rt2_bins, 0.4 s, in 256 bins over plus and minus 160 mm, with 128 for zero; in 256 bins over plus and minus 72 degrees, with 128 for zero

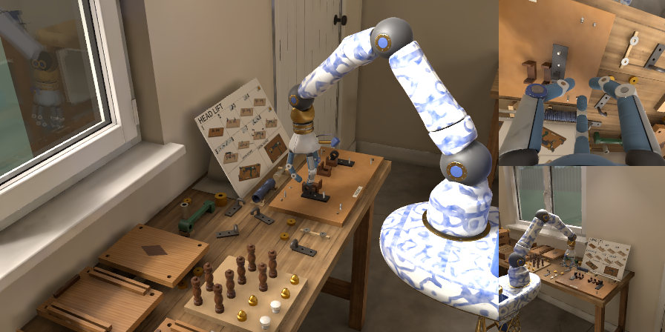R 495 -90 114, -10 6 -99, 30 95 3, 27, tips 0 -21 147, 19 10 147, -19 11 147. Base. Camera -14 1174 893, 43 -77 -47, -88 -46 -5

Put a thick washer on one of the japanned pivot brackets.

0 102 196 117 122 120 74 208 128 128 128 128 128 128 128 128 128 128 128 128
